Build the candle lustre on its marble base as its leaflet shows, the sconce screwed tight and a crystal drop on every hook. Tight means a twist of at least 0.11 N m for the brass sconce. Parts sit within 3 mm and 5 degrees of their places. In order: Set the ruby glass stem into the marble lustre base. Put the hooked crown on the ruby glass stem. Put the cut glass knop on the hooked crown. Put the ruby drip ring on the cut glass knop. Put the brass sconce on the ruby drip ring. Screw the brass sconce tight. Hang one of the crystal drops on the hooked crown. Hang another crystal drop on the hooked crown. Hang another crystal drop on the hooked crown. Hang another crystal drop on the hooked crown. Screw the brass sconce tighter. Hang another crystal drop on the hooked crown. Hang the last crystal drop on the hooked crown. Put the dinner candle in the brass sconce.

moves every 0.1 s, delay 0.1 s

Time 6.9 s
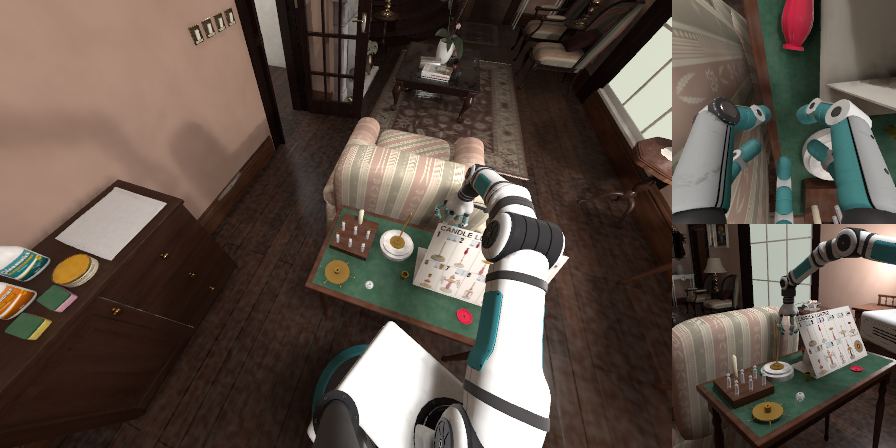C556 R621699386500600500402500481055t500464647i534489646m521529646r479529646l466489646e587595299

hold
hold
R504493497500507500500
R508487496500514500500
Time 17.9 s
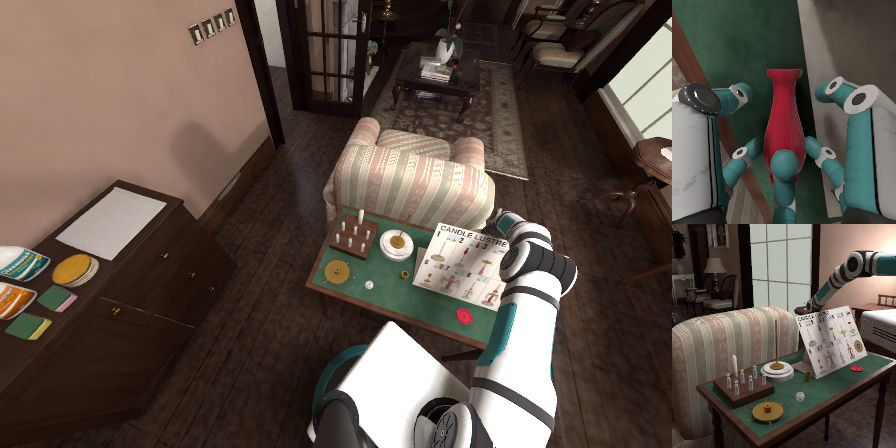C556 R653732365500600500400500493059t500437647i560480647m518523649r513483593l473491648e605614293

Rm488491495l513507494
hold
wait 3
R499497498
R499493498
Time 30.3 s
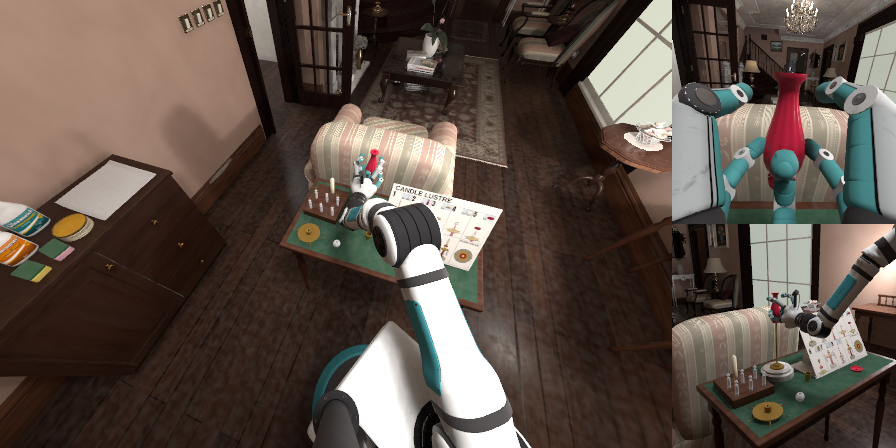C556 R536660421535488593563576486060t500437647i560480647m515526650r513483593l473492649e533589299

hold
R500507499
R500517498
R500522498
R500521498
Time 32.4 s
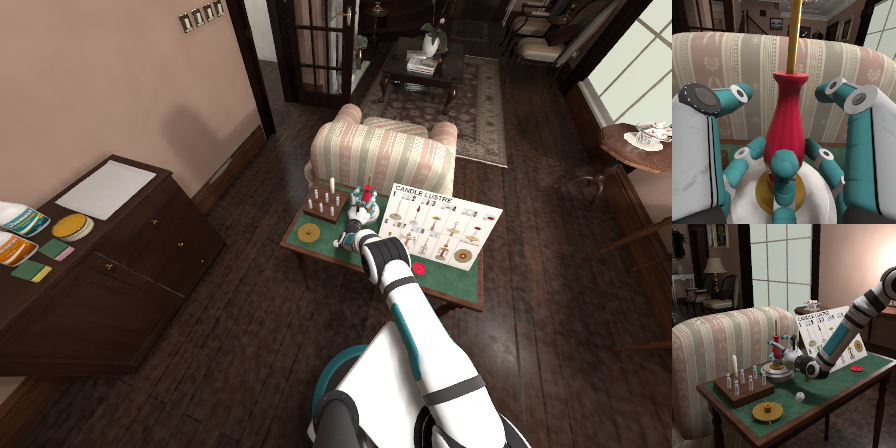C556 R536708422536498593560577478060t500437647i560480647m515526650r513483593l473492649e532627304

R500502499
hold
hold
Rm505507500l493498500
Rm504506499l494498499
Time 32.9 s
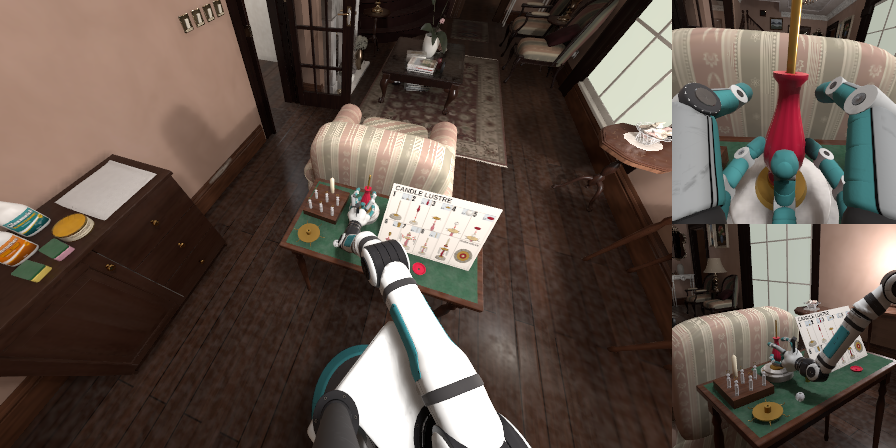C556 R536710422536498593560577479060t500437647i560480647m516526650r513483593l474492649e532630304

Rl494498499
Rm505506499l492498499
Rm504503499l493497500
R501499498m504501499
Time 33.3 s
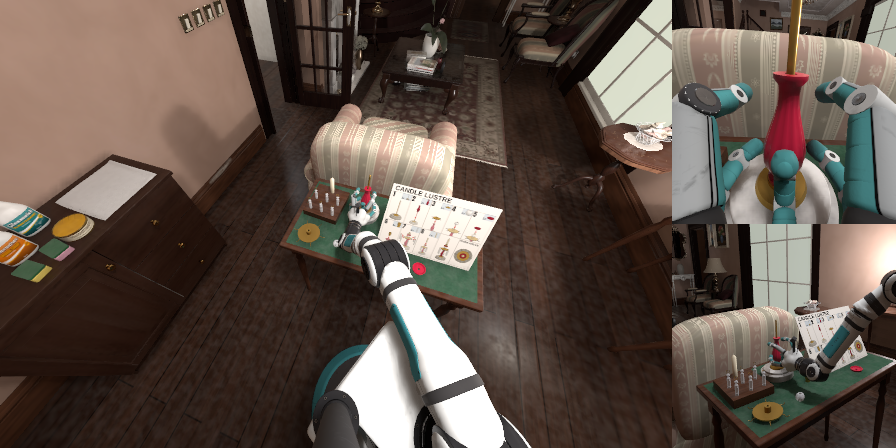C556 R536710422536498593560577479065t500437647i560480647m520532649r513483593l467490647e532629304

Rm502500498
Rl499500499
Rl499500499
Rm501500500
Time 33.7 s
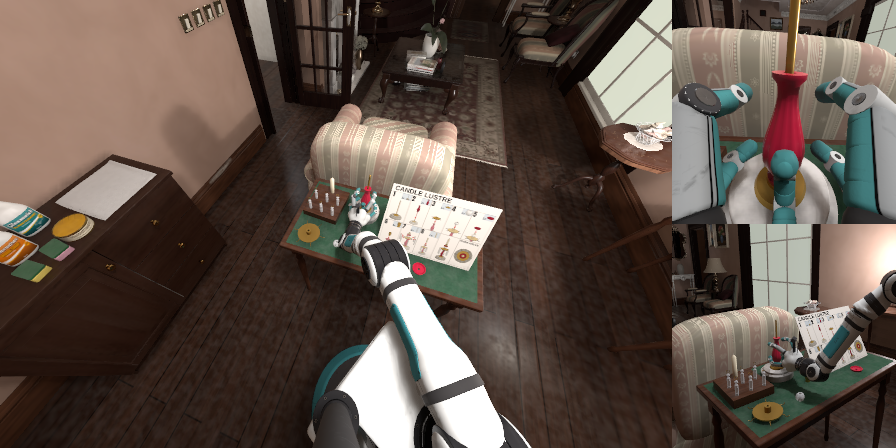C556 R536710422536498593560577478067t500437647i560480647m523533647r513483593l462488647e532629304

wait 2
R496497489
R492496478
R489495472
R489493470
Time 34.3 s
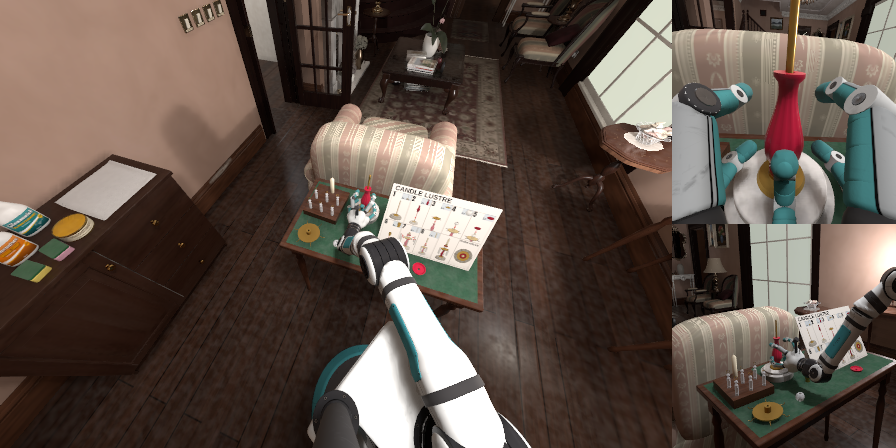C556 R535709417535498594560577479067t500437647i560480647m524533647r513483593l461487647e530626304

R489483471
R490473473
R492472479
R495478486
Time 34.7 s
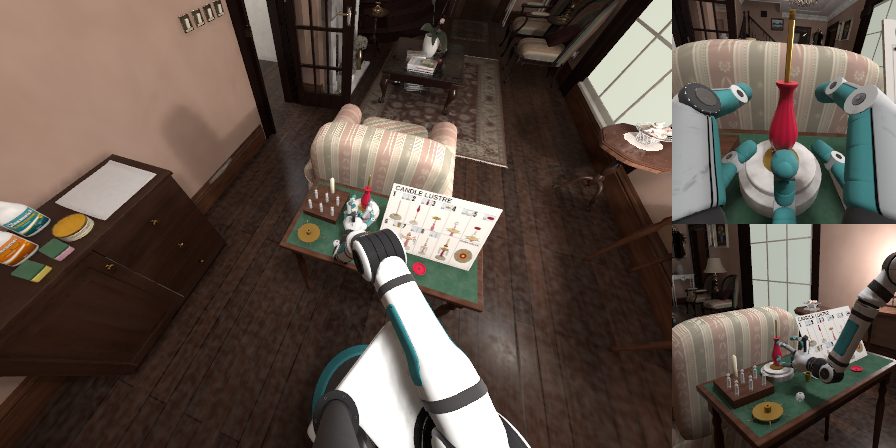C556 R530703405535498594561577479067t500437647i560480647m524533647r513483593l461487647e525614302

R498487494
hold
hold
hold
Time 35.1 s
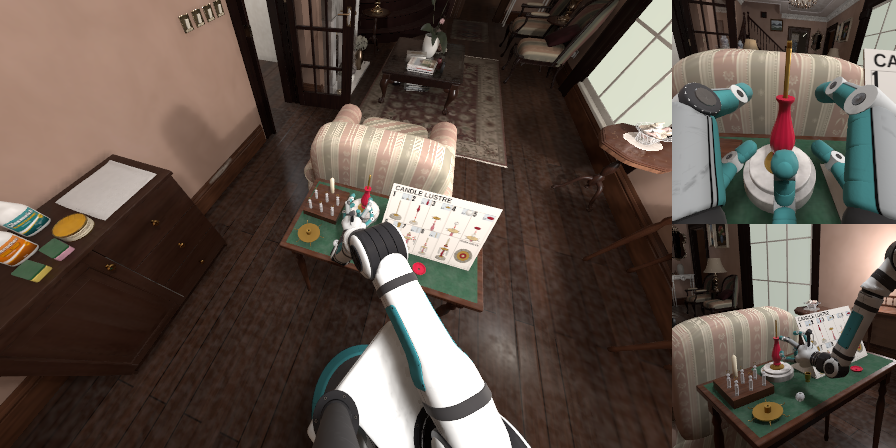C556 R529697402535498593560577478067t500437647i560480647m524533647r513483593l461487647e524607301

R493501493494503503500t500502500i498501500m498498500r493508523l502500500
R485503487488505507500t500506500i495502500m497496500r468543554l505501500
R480503484486506508500t500509500i492503500m497495500
R480505484485507508500t500511500i490503500m497495500l505502500
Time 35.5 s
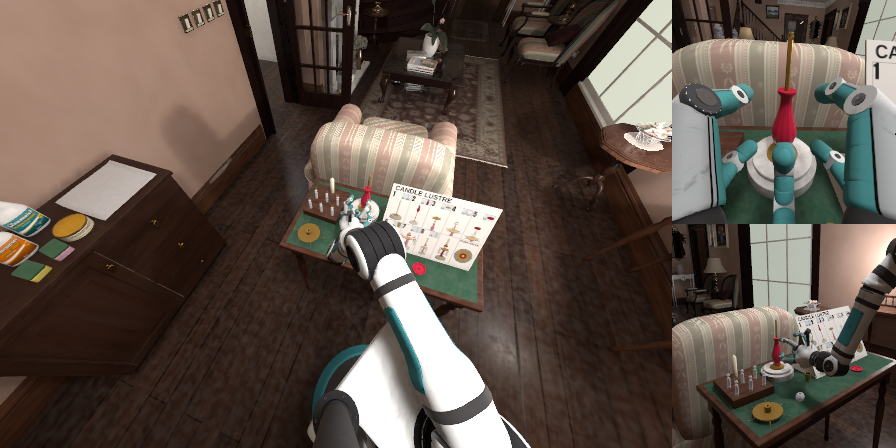C556 R526699400539508592556577470057t500439647i558481647m523531647r505492618l463488647e521603299

R480505484484507509500t500511500i489503500l504502500
R480505484484507510500t500511500i489503500
R481505484485507510500t500511500i489504500
R481506484485507510500t500511500i489504500
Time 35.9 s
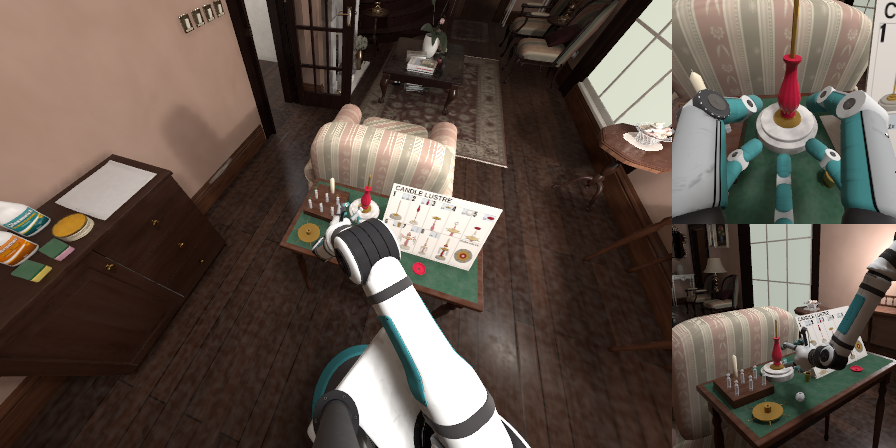C556 R517702393545534583542574447059t500452647i546485647m520527647r481526647l468490647e515594294

R481506485485507511500t500511500i489504500
R481505485485506512500t500503499i495501499m496496498r503496498l505501498
R481505485485506512500t500509496i487504495m491488494r509488494l514505494
R482506484485506511500t500502500i498501500m500501500r499501500l499500500
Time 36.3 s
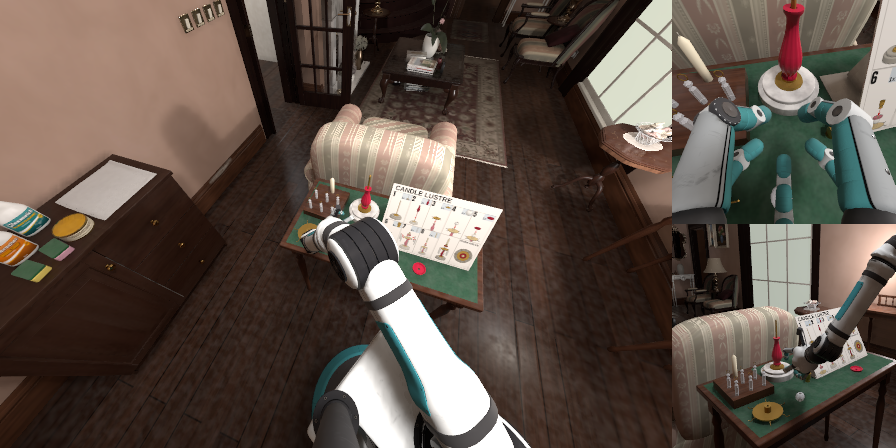C556 R509706386545558568524565428050t500465647i534489647m519526647r481525646l470490646e513588290

R481506485486506511500t500502500i497501500m500501500r500501500l500500501
R481505485486506512500t500505499i492503498m497496498r503496498l505501498
R482506485485506512500t500499501i501500501m503504502r497504502l495498502
R482506485486506512500m504505502
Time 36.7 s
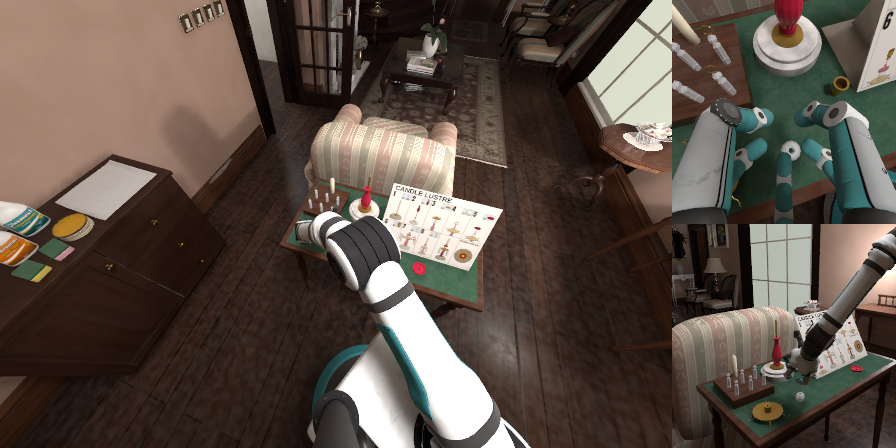C556 R500710379539578550507551414040t500469645i528491645m515522644r484522644l475492645e513586289

R483507485486506512500
R483506484486506513500
R482506485487506513500
R482507485487506513500
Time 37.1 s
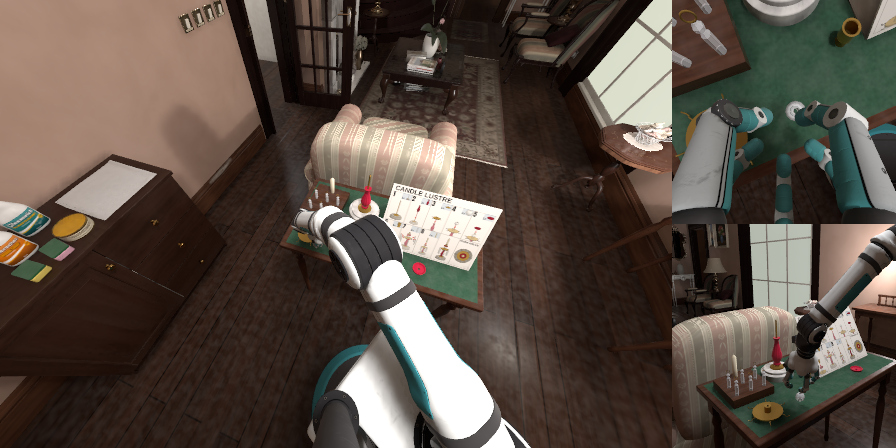C556 R492713372527592529492532406049t500467646i531490646m519526646r481526647l469490647e514586290

R483508484487506513500
R484507484487506514500
R485506485488506513500
R487505488491505511500
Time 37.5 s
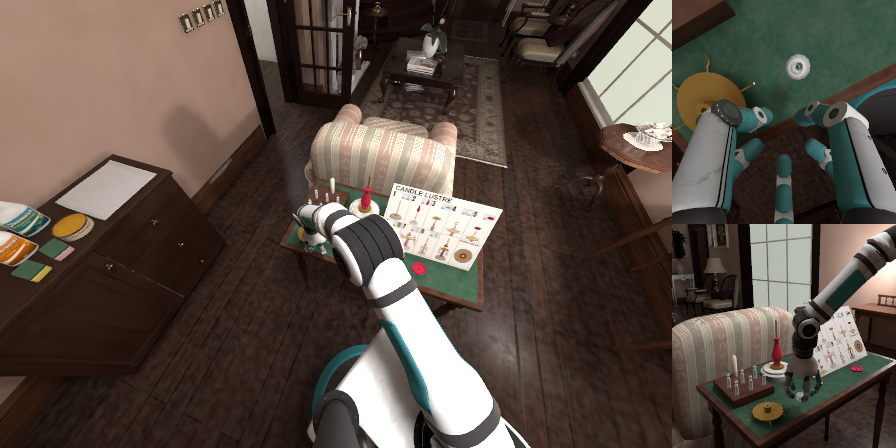C556 R483717365510599509479511403050t500467647i531490646m519527646r481526647l469490647e516588292

R493504492494503507500
hold
hold
hold
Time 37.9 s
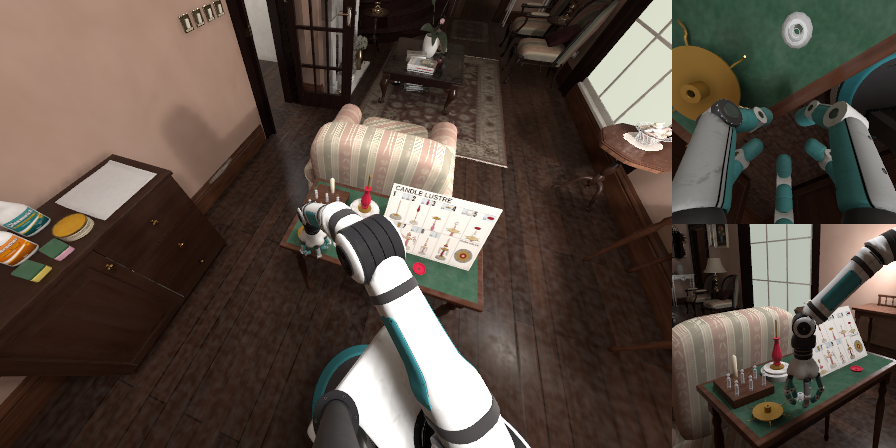C556 R479719362500600500474500403050t500467647i531490646m519527646r481526647l469490647e517590293

hold
hold
hold
R501499499
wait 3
B502504500
B507514500
B514528500
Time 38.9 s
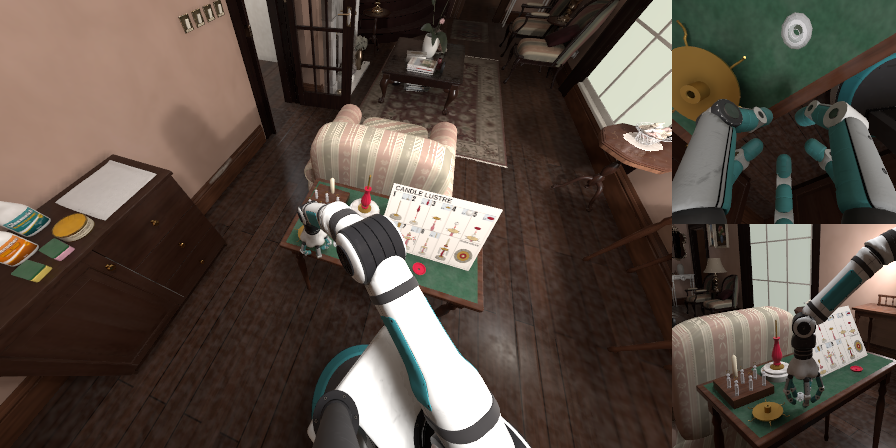C556 R479719362500600500474500403050t500467647i531490646m519527646r481526647l469490647e517590294

B520540500
R500501502 B523547500
B522546500
B518538500
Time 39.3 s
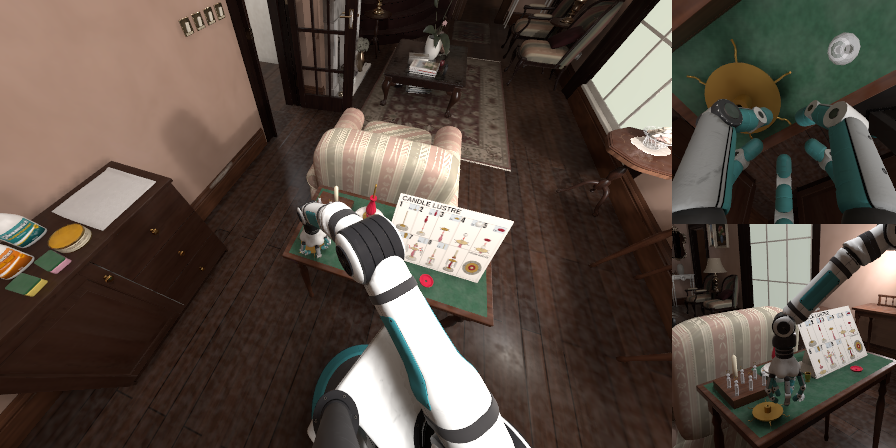C556 R479719362500600500474500403050t500467647i531490646m519527646r481526647l469490647e517591294

B513525500
B506510500
hold
hold
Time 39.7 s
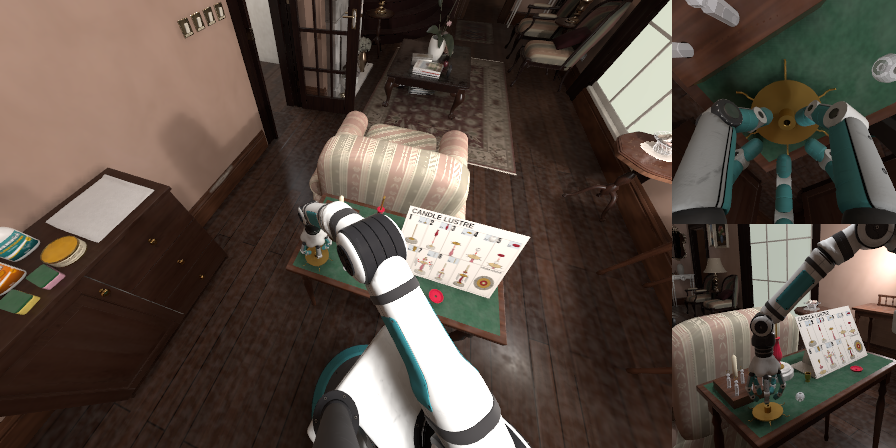C556 R480719360500600499474499403050t500467647i531490646m519527646r481526647l469490647e518589291

hold
hold
hold
hold
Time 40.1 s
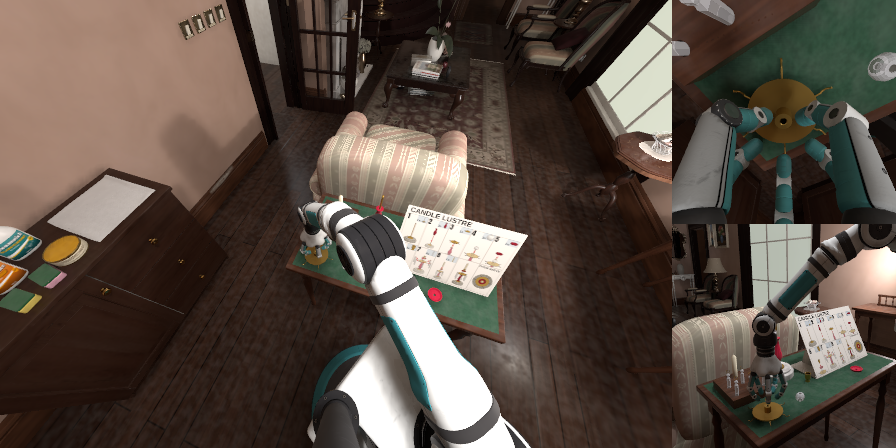C556 R479719362500600500474499403050t500467647i531490646m519527646r481526647l469490647e517590293

hold
R501507498t500502500i499500500m499499500r501498500l502501500
R500515499t500505500i496501500m497496500r503496500l505502500
R500520499r503496500l505502500
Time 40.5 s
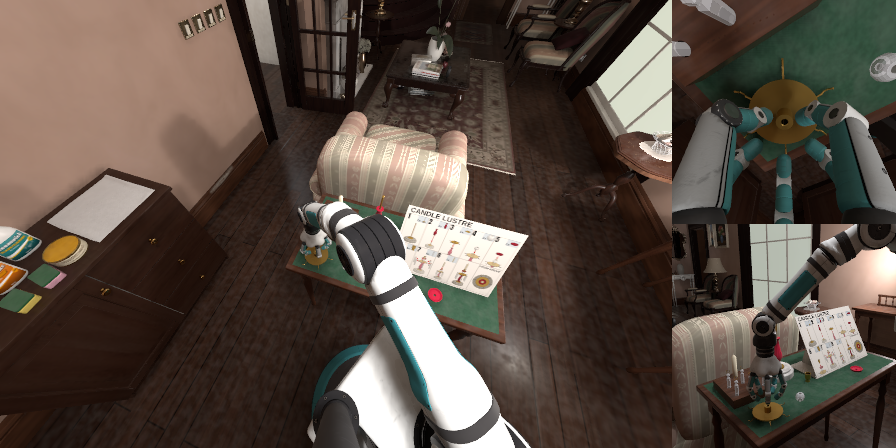C556 R479720362500600500474500403049t500467647i531490646m519527646r481526647l469490647e517591294

R501520498t500505500i496501500m497496500r504496500l506502500
R501517498t500505500i496501500m497496500r504496500l506502500
R501511498t500505500i496501500m497496500r503495500l506502500
R500505499t500505500i496501500m497496500r503495499l506502499
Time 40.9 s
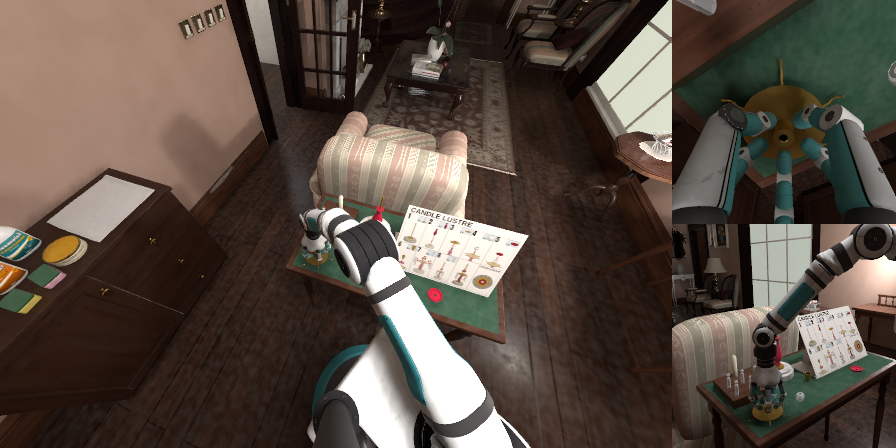C556 R479729361500600499474499403037t500474647i526491646m516522647r485521647l475492647e516597295

R500501499t500505500i496501500m497496500r503495499l506502499
Rt500505500i496502500m497496500r503496500l505502500
Rt500505500i495502500m497496500r503496500l504501500
Rt500505500i495502500m497496500r503496500l500499500
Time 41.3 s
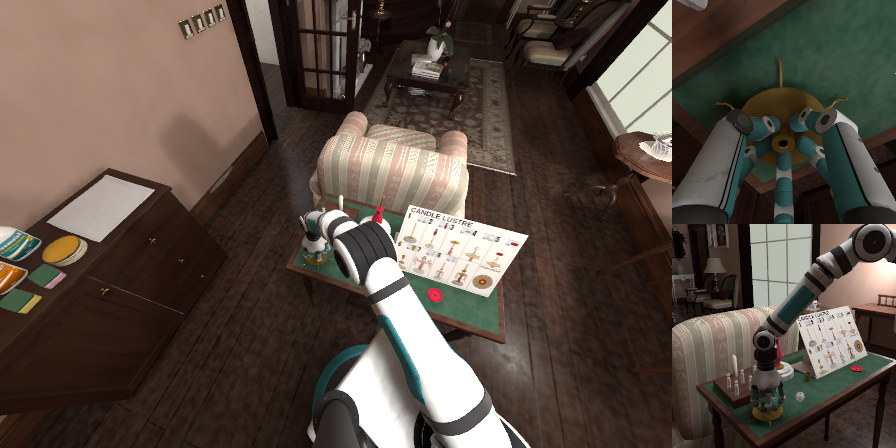C556 R479730361500600500474499403024t500480647i522493647m512517647r488516646l482494647e516598295

Rt500499500i495501500m497496500r503496500l499500500
Ri495501500m500499500r500500499
Rt500499499i495502500m500500499r500500499
Rt500508497i494502497m496494496r505493496l507502497
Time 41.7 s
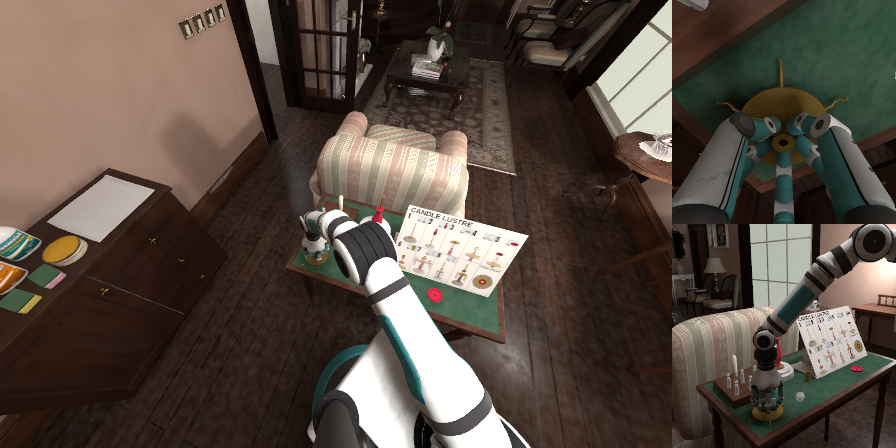C556 R479730361500600500474499403022t500480647i517494648m511515647r489515647l481494647e516598295

Rt500512495i489504493m492489493r509488493l513504493
R500497499t500511495i488504491m491488492r510487492l514504492
R501486499i488504492m492488493l512504493
R504472499500501500500t500511495i487504492m492487492r509487492l513504493
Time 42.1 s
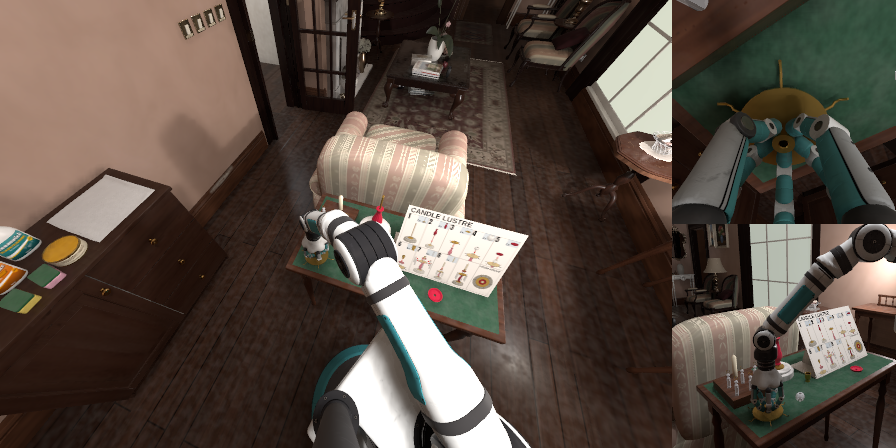C556 R479730361500600499474499403018t500482647i516495646m510514646r491514647l484495646e516598295

R512459498500505500500t500512494i485505491m491486491r510485490l514505492
R519451497500508500500t500513493m490485490l515505491
R523449498500509500500t500514492i483506489m489484489r511483488l516506490
R525450499500510500500
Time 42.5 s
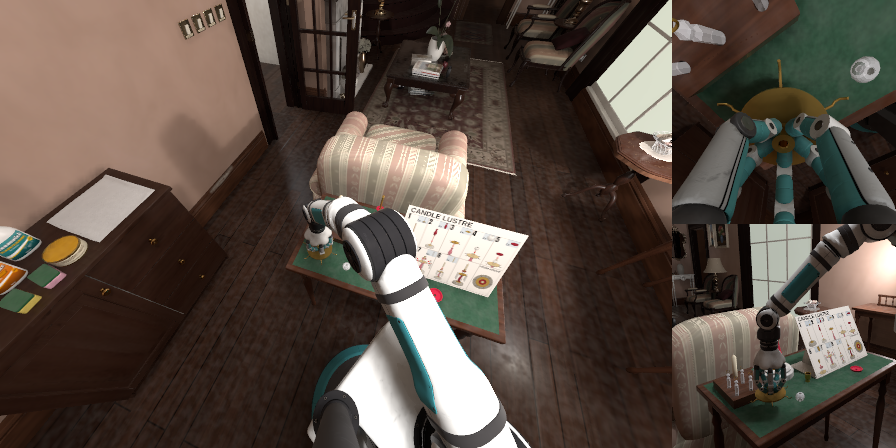C556 R485712361499600500466500406017t500482647i516495646m509513646r491513647l484495646e520584292

R527451500500511499500i484506490
R528451502499511499500
R529452504499512500500
R530453506500513500500
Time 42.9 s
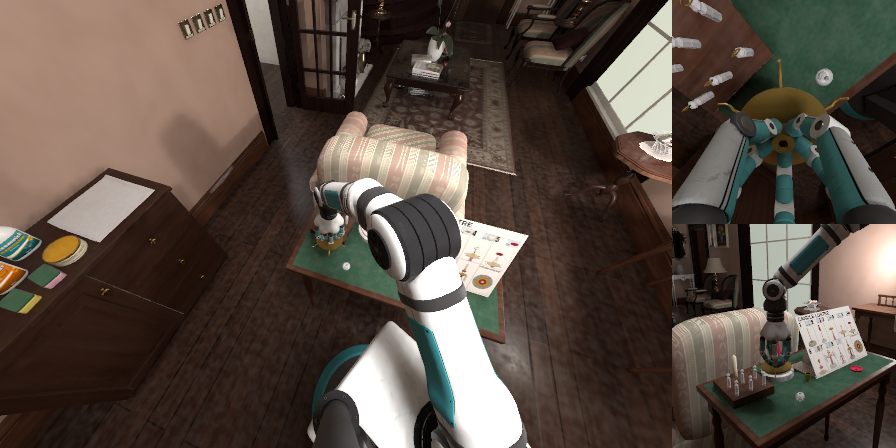C556 R496691362500600500451500413017t500483647i516495646m509513646r491513647l484495646e528569287

R532455508500514499500
R534458510500514499500
R536460514500515500500
R538463517500516500500
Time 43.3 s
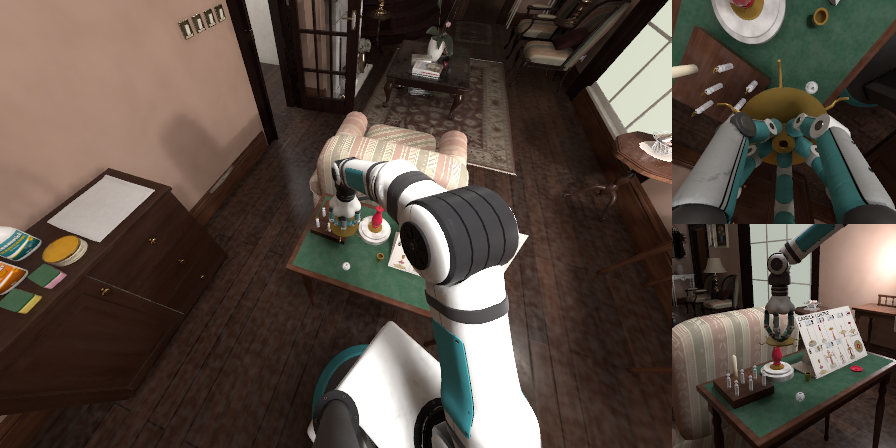C556 R511673366500600500434500425017t500483647i516495646m509513646r491513647l484495646e536559282

R540469520499518500500
R541474524500518500500
R541481528500518499500t500514492i485506491m491484489r511482488
R541487531500518499500
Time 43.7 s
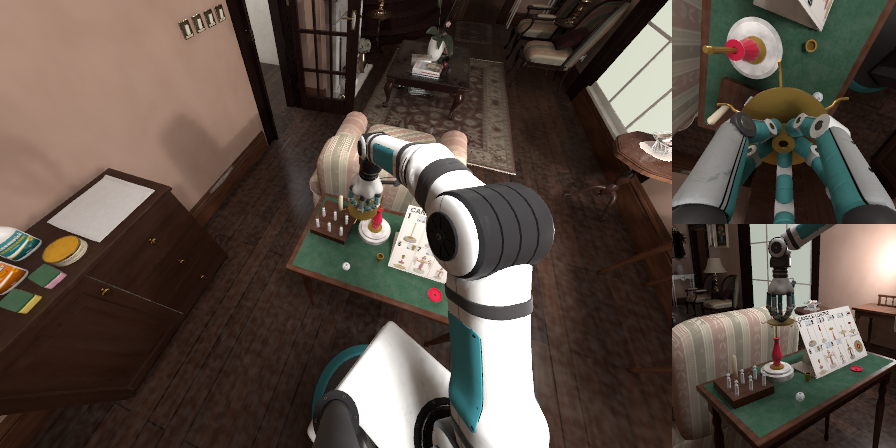C556 R528660376499600500417500445017t500483647i516495646m509513646r491513647l484495646e544558283

R540494533500518500500
R537499533500517500500
R529502526500513500500
R519503517501509500500
